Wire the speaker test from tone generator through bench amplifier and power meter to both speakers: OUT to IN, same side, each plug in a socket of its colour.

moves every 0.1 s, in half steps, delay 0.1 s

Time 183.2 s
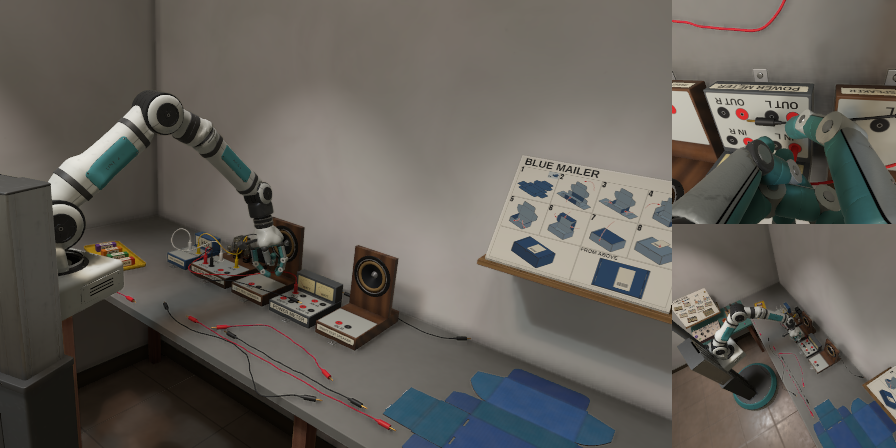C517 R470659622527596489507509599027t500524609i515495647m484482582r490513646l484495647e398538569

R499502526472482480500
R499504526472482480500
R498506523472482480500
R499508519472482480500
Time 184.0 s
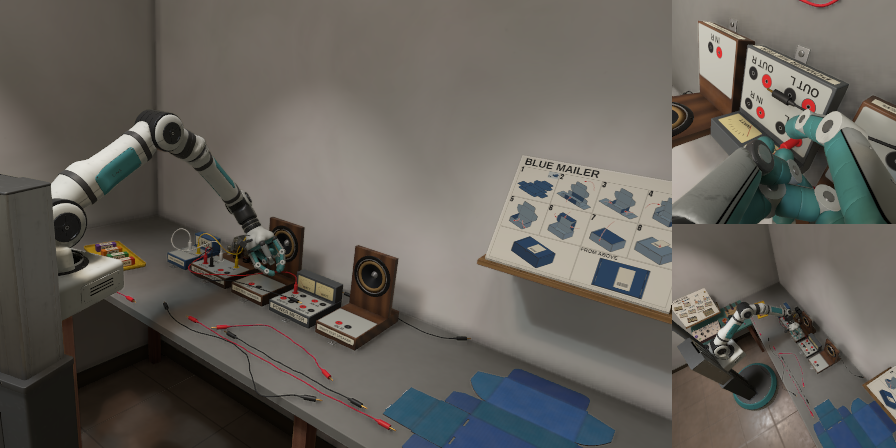C517 R471663632561571464489552585027t500524609i515495647m484482582r490513646l484495647e392554588

R496524502478484482500
R496520499483488486500
R498512496487492491500
R500506497
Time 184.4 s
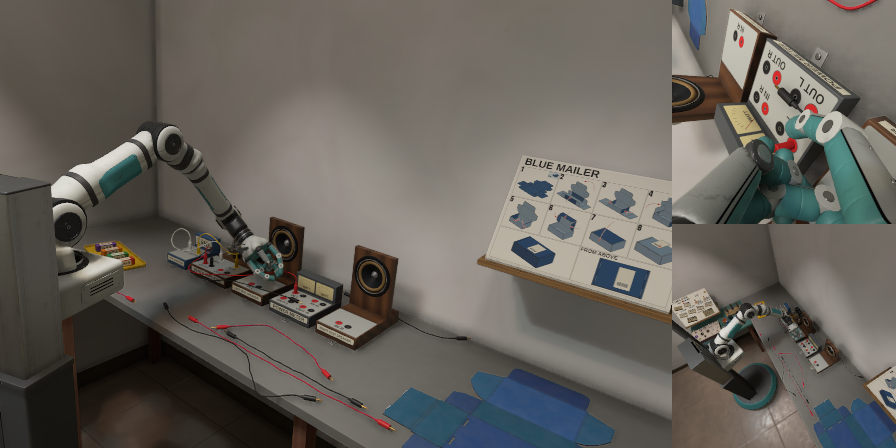C517 R470668632572557461488566574027t500524610i515495647m484482581r490513646l484495647e391561593

hold
hold
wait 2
R502498497
hold
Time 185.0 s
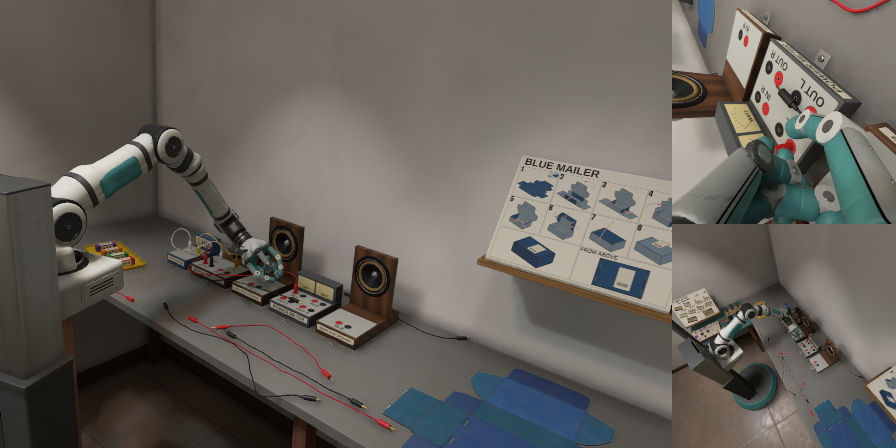C517 R470668632573556461488567573027t500524609i515495647m484482582r490513646l484495647e391561593

hold
hold
R507504493
R517510490
R529518484
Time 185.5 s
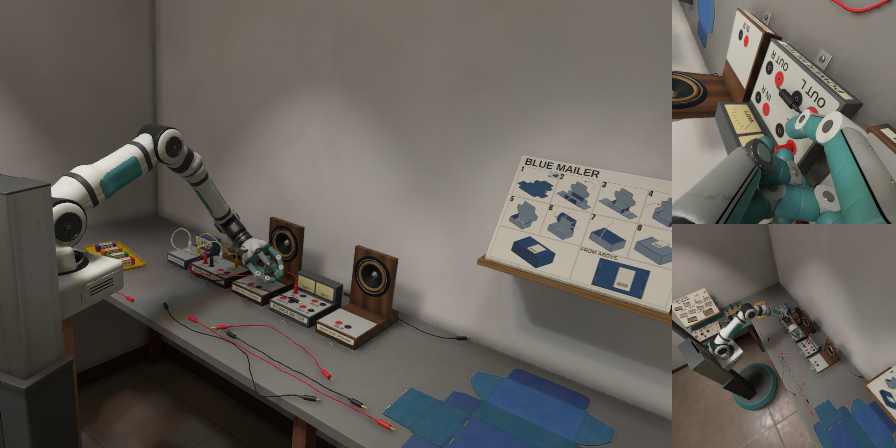C517 R472669632573556461488567573027t500524610i515495647m484481581r490513646l484495647e392562593

R537524480
R539528476
R538528478
R531528480
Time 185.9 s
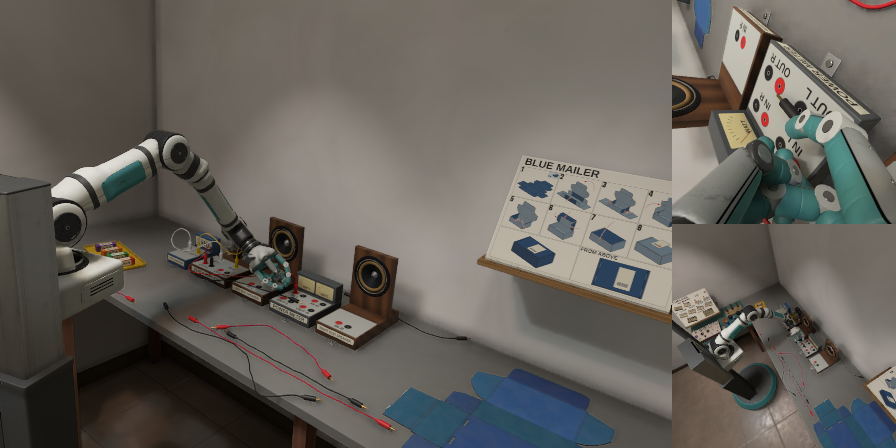C517 R479675628573556460488567573027t500524609i515495647m484482582r490513646l484495647e397567592

R522526486
R511526491
R505522496
R501516498
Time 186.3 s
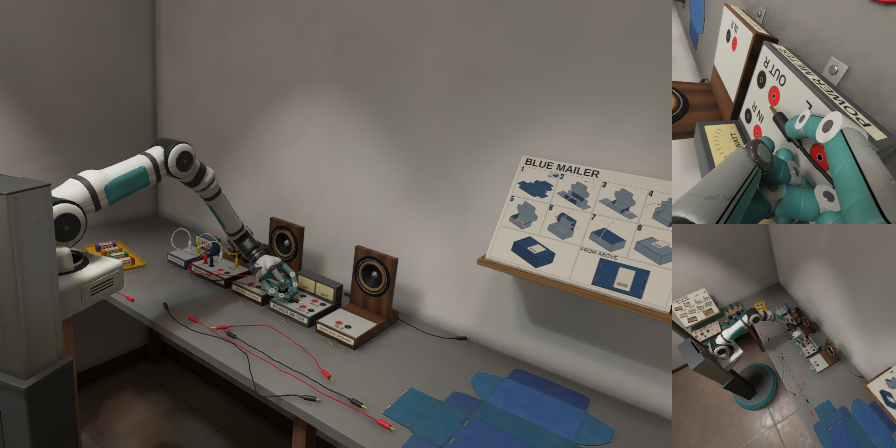C517 R484681625573556461488567573027t500524610i515495647m484481581r490513646l484495647e400571592

R498510499
Ri503503501r502503502
Ri506506501r504505503
Ri508509502r506507503
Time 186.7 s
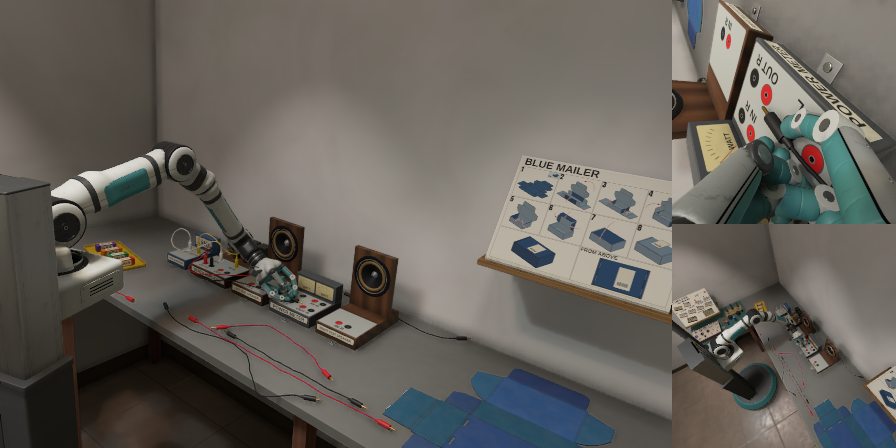C517 R484682626573556461488567573026t500524609i513492646m484482582r489510646l484495647e400572592

R501506496500500500500i509508502r506510503
Ri510508502r504513503
Ri510508502r503515503
Ri491508496r512491492
Ri488508492r511491492
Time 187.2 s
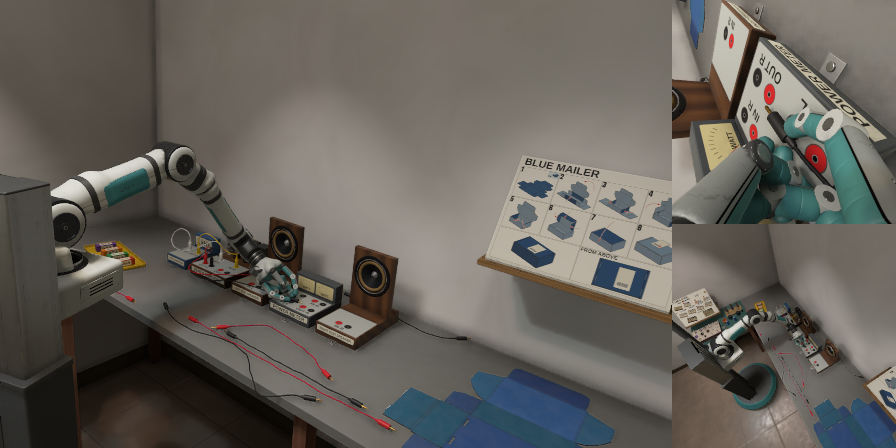C517 R484681626574555461488567573025t500524610i515494646m484481581r491511646l484495647e400572592

Ri489508493
Ri497507497r505499498
Ri499508498r505502500
Rr504502500
R500502497i500508499
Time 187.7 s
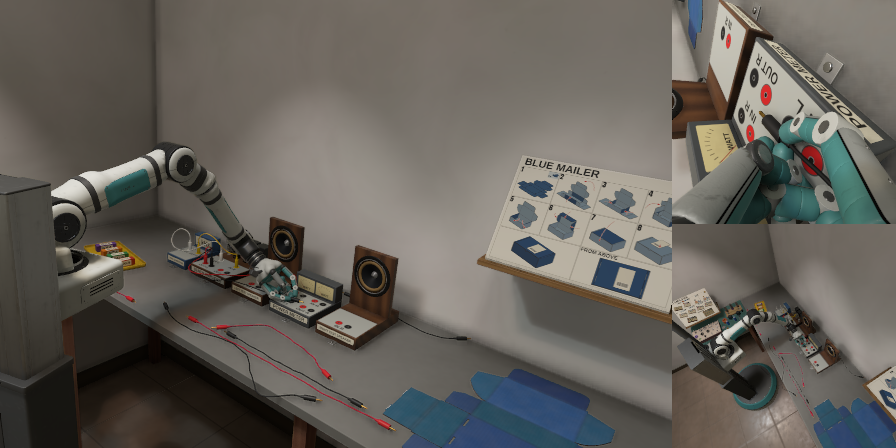C517 R484682625573556461488567573020t500524609i510494644m484482582r496505643l484495647e400572592

Ri500507499r503502501
Ri501507499r502503501
hold
hold
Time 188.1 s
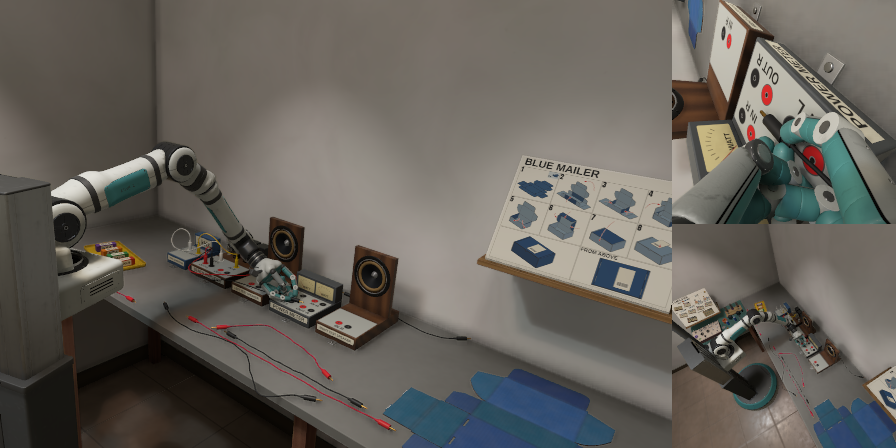C517 R484682626573556461488567573021t500524610i510495644m484482581r496506644l484495647e400572592

Ri488506491r508489491
Ri488506492
Rr508490491
Ri491507493r508493493
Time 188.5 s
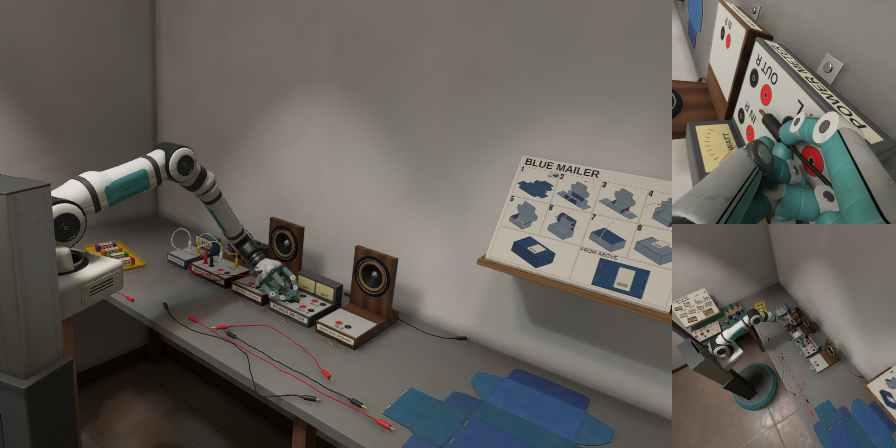C517 R484682625573556461488567573020t500524609i509494643m484482582r495504643l484495647e400573592

hold
hold
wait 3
R498488496
R498476496
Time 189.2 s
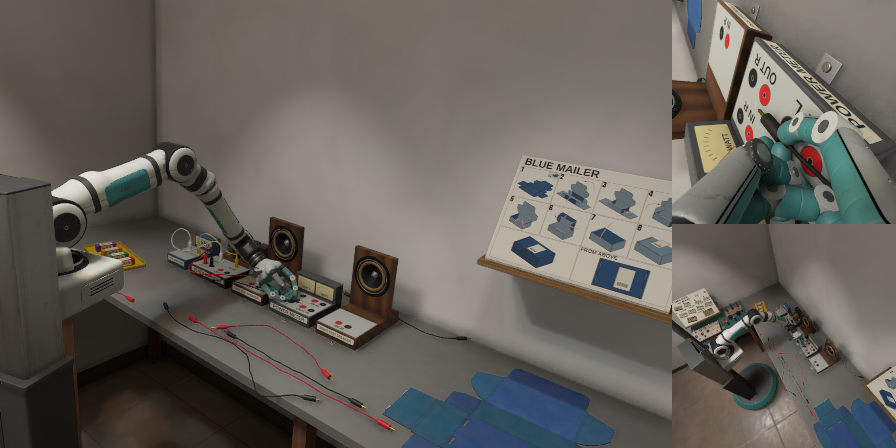C517 R484683625573556461488567573020t500524610i509494643m484481581r495504643l484495647e400572592

R496456495501498498500
R493440495
R488426499500496497500
R483418503499494494500
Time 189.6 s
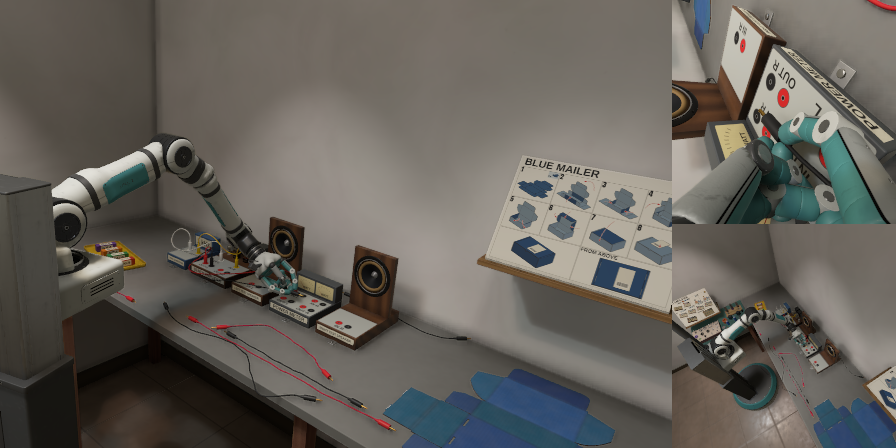C517 R483674625574556462488567573020t500524609i509494643m484482581r495504643l484495647e398565590

R476410510497492490500
R471402513495488489500
R466400517495486487500
R464398519495486487500
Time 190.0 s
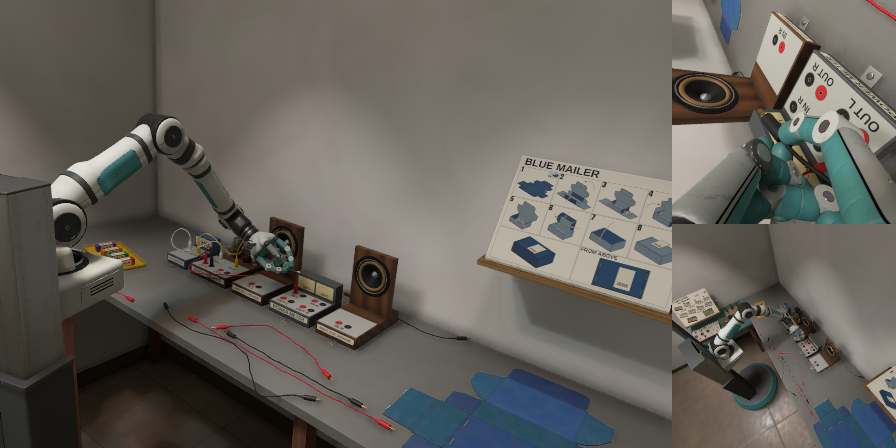C517 R478655627579550466486569571020t500524610i509494643m484481581r495504643l484495647e392551586

R463398520495486487500
R464398519495484487500
R466398520496484485500
R466398520496486485500
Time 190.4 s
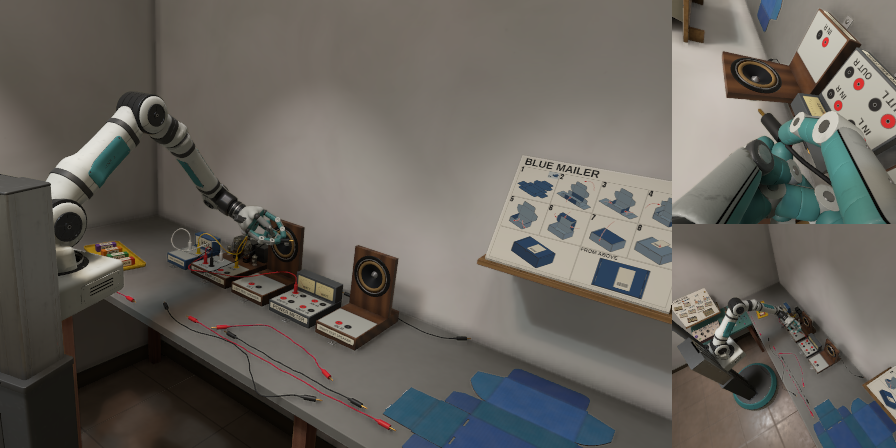C517 R471633632588541474486573567020t500524609i509494643m484482582r495504643l484495647e382538581

R466400520496486485500
R468400521497486483500
R470398521497486483500
R471398523497486483500
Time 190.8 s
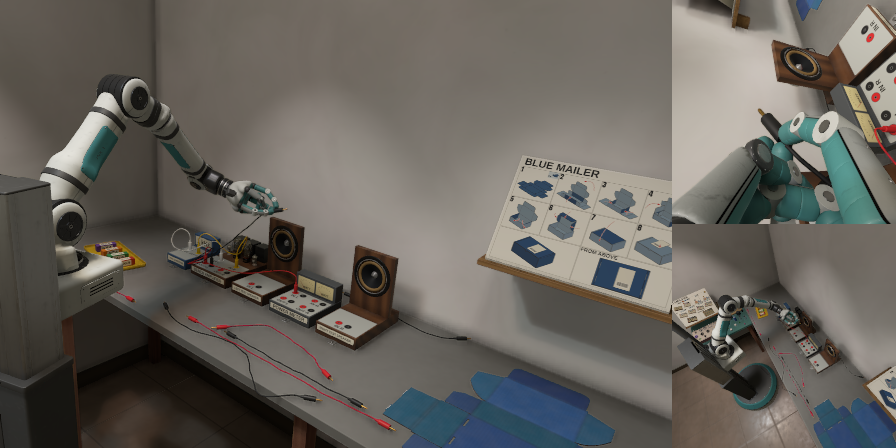C517 R463611637594530483487576563020t500524610i509494643m484482581r495504643l484495647e374529573

R472398522497488483500
R474398523499488484500
R475398524499488484500
R474398526500486483500
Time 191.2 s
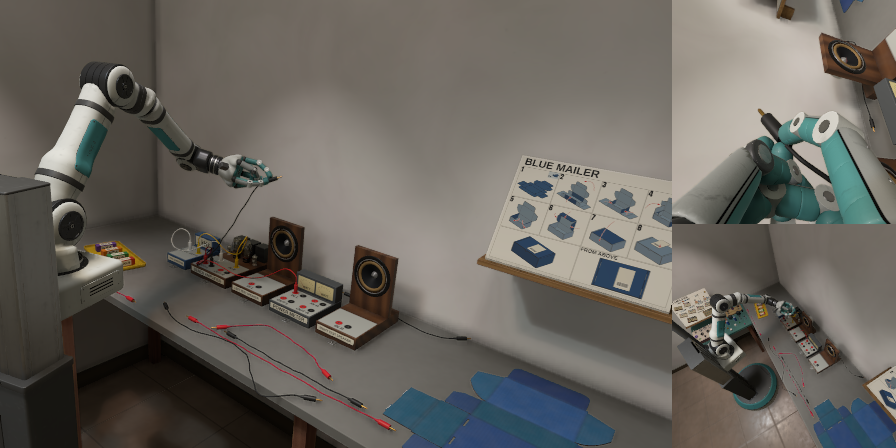C517 R456586644598517494490579561020t500524609i509494643m484482582r495504643l484495647e367521564

R475398524500488483500
R475398524500488483500
R477398525500488483500
R477400525500488483500
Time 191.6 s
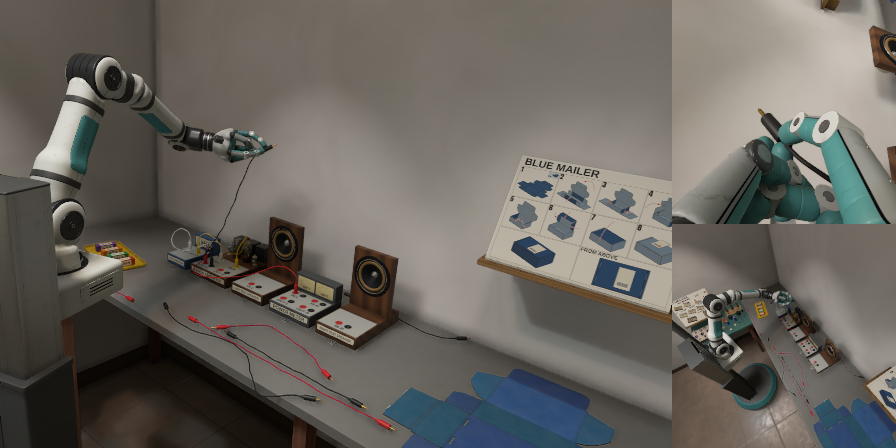C517 R451563650600504503495580560020t500524610i509494643m484482581r495504643l484495647e363517558

R475400524500488483500
R477406523500490483500
R483424517501492488500
R489448512501494491500
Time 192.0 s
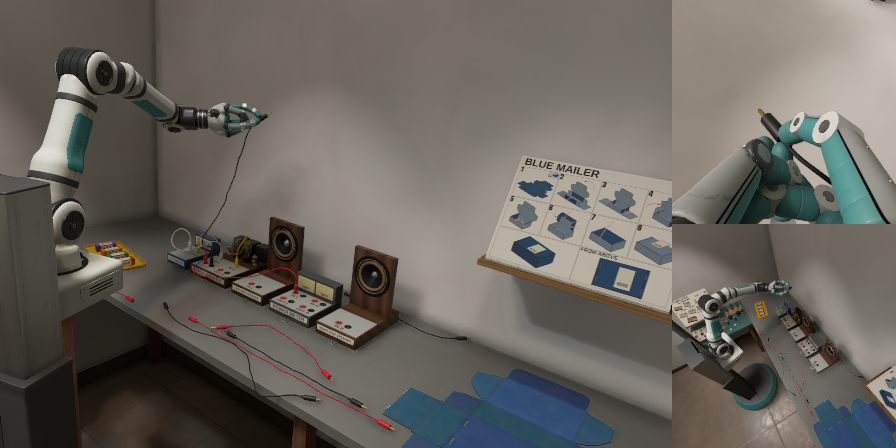C517 R445542656599492511500581559020t500524609i509494643m484482582r495504643l484495647e361515555

R497472505
R501490498
hold
hold
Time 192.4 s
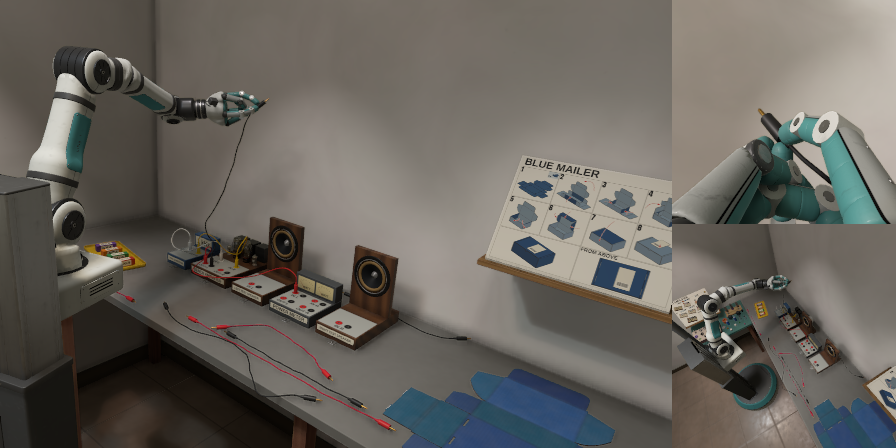C517 R444537658599490513501580560020t500524609i509494643m484482581r495504643l484495647e360515554

hold
hold
R503500495
hold
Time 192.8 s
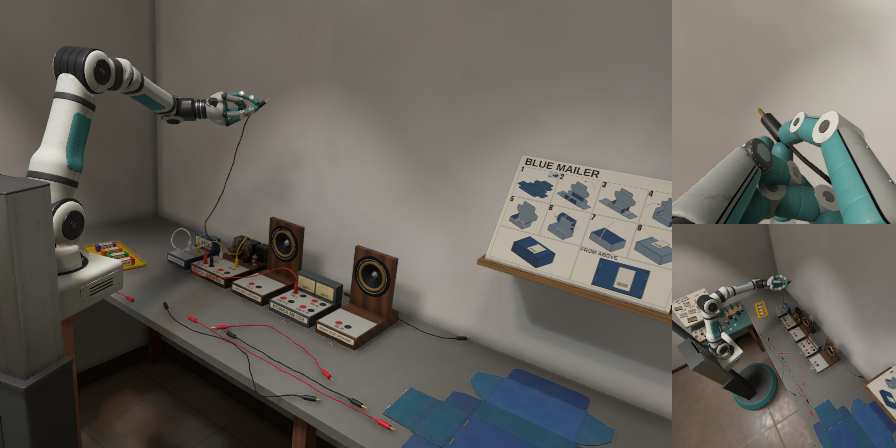C517 R444537658599489513501580560020t500524609i509494643m484482581r495504643l484495647e360515554

hold
hold
hold
hold
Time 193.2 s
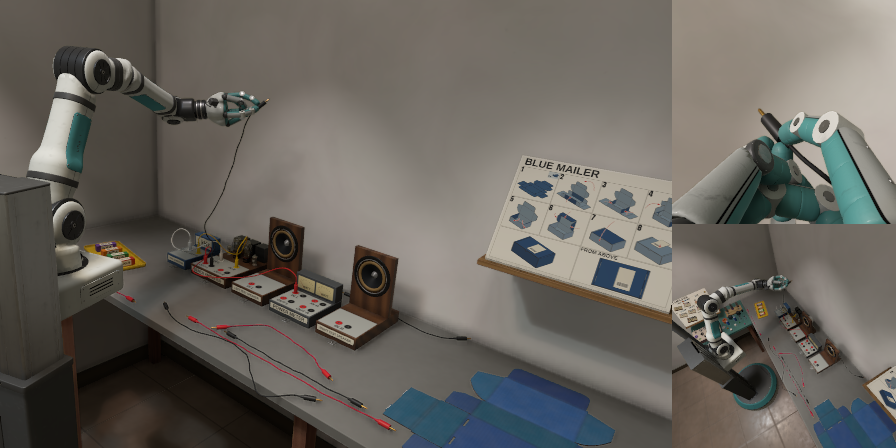C517 R445538657599489513501580560020t500524609i509494643m484482582r495504643l484495647e360515554

hold
R503508485499500502500
R508520471
R514534453498502503500
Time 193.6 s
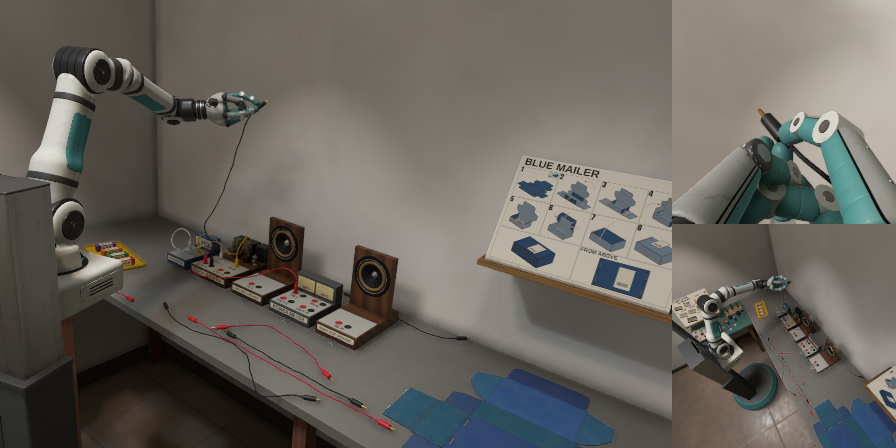C517 R445539657599490513501581559020t500524610i509494643m484481581r495504643l484495647e360515554

R517548438498504506500
R518556430498506506500
R519560425498506506500
R520562424500504507500
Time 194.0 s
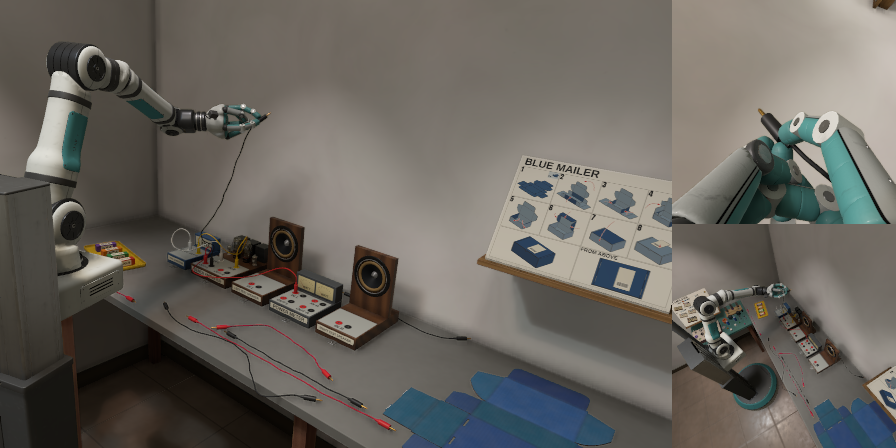C517 R448550643599493510500582558020t500524609i509494643m484482582r495504643l484495647e360512546

R520562424499504509500
R519562425497506508500
R519560425497508508500
R521562426500508510500
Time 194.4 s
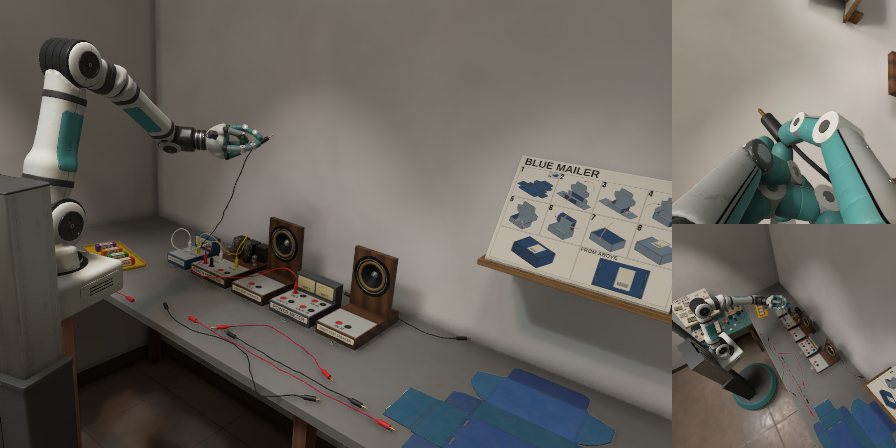C517 R452562629600498508497582557020t500524610i509494643m484482581r495504643l484495647e360511542

R521564429502508511500
R522568435504510515500
R523570440509512519500
R526570447514514522500
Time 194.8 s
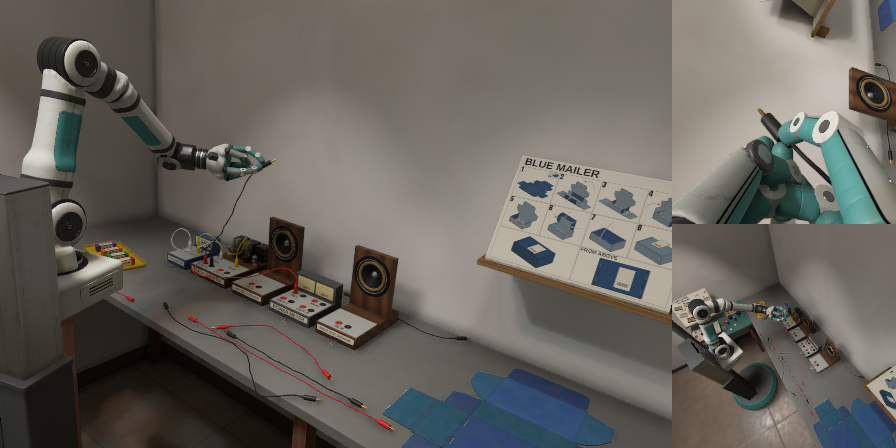C517 R456577614600506502494581558020t500524609i509494643m484482582r495504643l484495647e361511539

R524568456516516526500
R523566465519516528500
R523560472521516530500
R522556479522516528500
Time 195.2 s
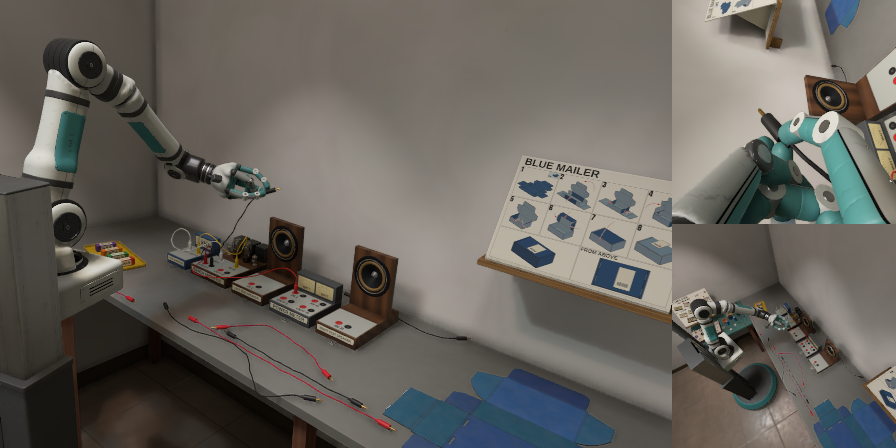C517 R461593604597525493487572568020t500524609i509494643m484482581r495504643l484495647e363511541

R520552485522516528500
R519550487522516528500
R519548487523516526500
R519546487523516526500
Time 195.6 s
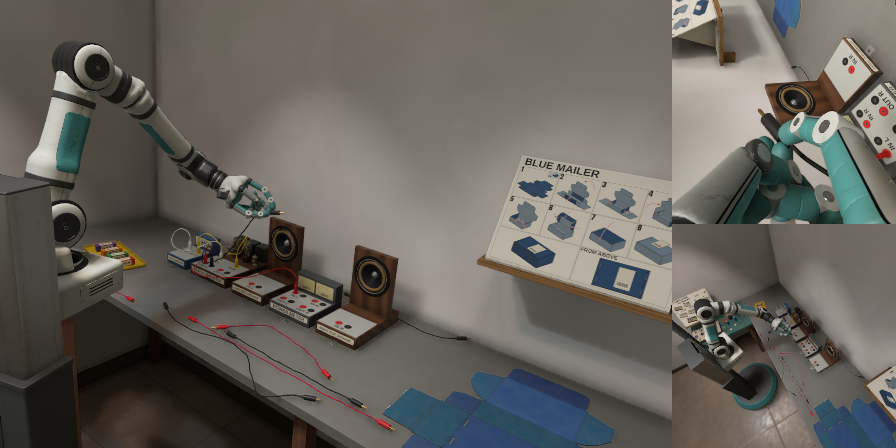C517 R466607600587548487482554582020t500524609i509494643m484482582r495504643l484495647e368513543

R520546490523516526500
R519546491524516525500
R521544495524514525500
R521542498524514525500
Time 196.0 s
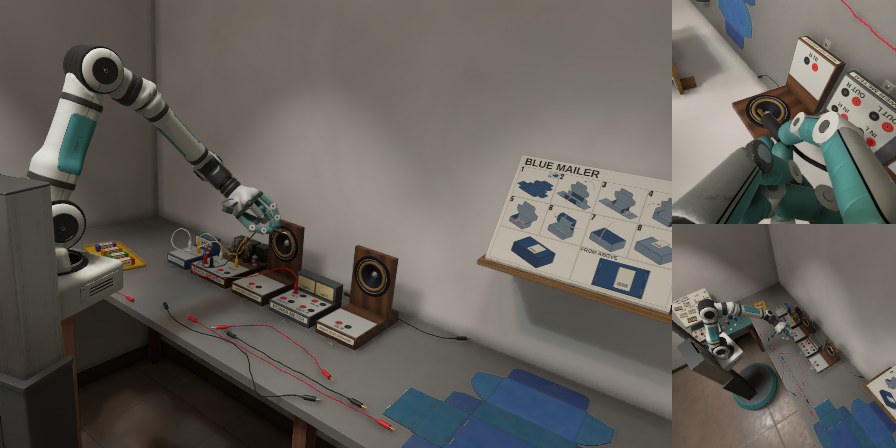C517 R469617599576563487484538591020t500524609i509494643m484482581r495504643l484495647e372514545

R522540501525516523500
R523538506527516524500
R522534511527514524500
R524532515528514523500
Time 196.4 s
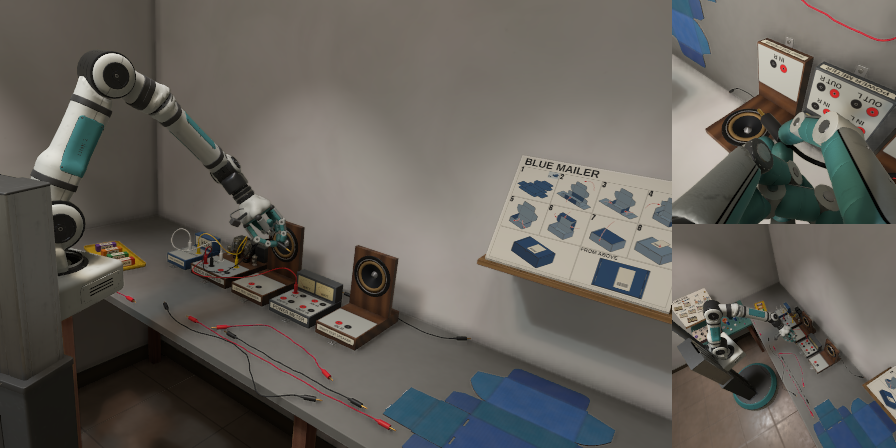C517 R474626600562578492490517598020t500524610i509494643m484481581r495504643l484495647e378516547

R525530520526514521500
R527528524526514521500
R528526530528514523500
R527524534528514523500
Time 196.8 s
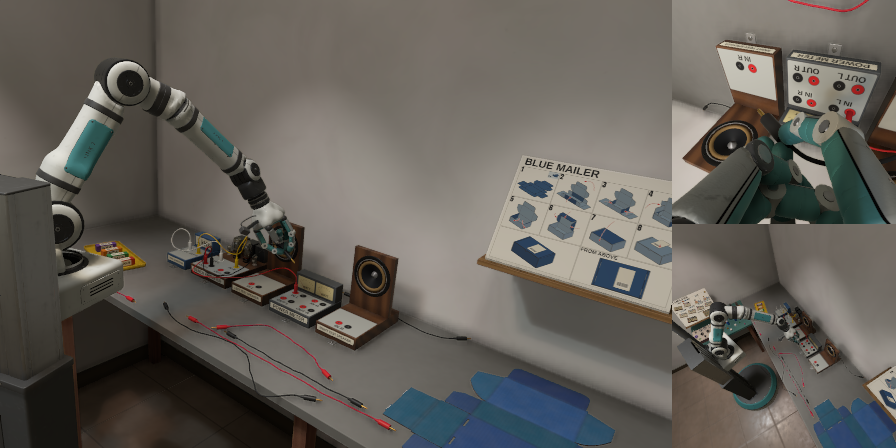C517 R479634605548588503500497600020t500524609i509494643m484482582r495504643l484495647e386520549

R528522540529514521500
R529520543529514521500
R529520543529514521500
R527522544529516521500
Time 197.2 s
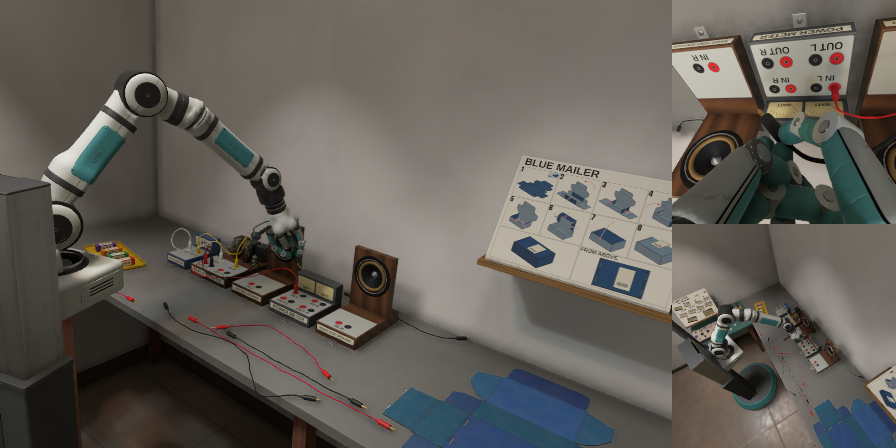C517 R486640615532593519515475596020t500524610i509494643m484481581r495504643l484495647e397527553

R529522543529516521500
R525526540528514523500
R523530536528516523500
R517536532528516523500
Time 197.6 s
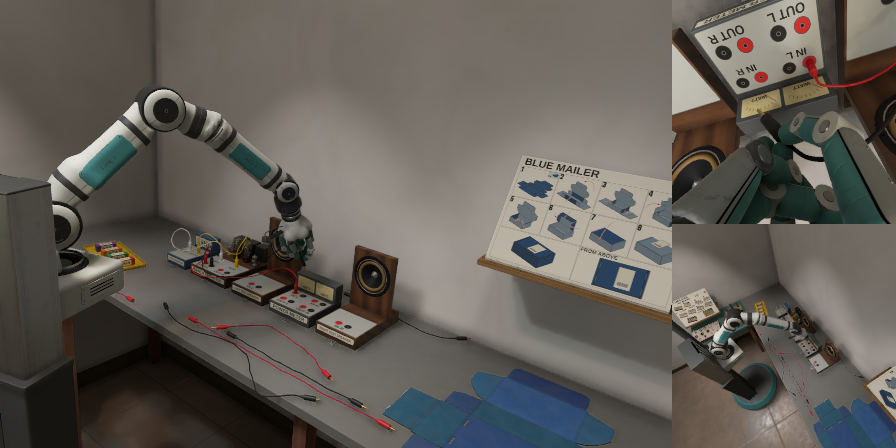C517 R491645624522592533529461588020t500524609i509494643m484482582r495504643l484495647e405534555

R513542524526516521500
R506550516526516521500
R502554511525518523500
R500556507524518522500
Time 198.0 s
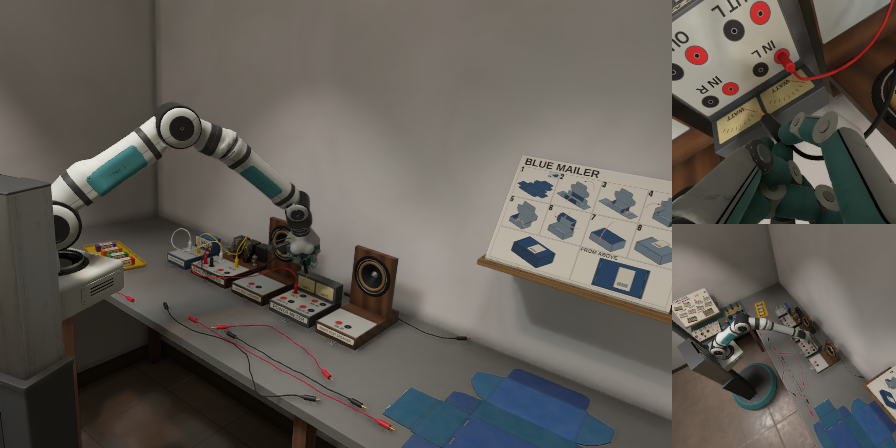C517 R494654630512587549546452574020t500524610i509494643m484482581r495504643l484495647e414543557

R498552506522516521500
R498540503517512514500
R497526500512508511500
R496512499
